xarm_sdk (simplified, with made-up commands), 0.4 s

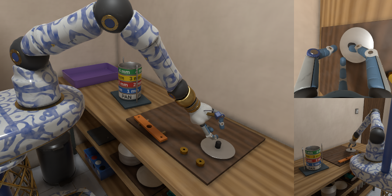R 522 -471 96, 52 -45 -73, -57 46 -69, 36, tips 0 -26 147, 22 13 146, -22 13 147. Base. Camera -156 -725 553, 66 61 -43, 69 -72 3
arm.set_servo_cartesian([522.3, -470.7, 96.4, -136.7, -0.9, -129.7])
arm.set_gripper_position(212)
arm.move_thumb(0.0, -25.8, 146.6)
arm.move_index(22.0, 13.3, 146.3)
arm.move_middle(-22.3, 13.0, 146.6)
base.move(0.0, 0.0, 0.0)

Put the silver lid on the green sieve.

arm.set_servo_cartesian([523.8, -484.6, 89.3, -136.1, -0.9, -130.0])
arm.set_gripper_position(213)
arm.move_index(22.1, 13.4, 146.3)
arm.move_middle(-22.4, 13.1, 146.9)
base.move(0.0, -0.2, 0.0)
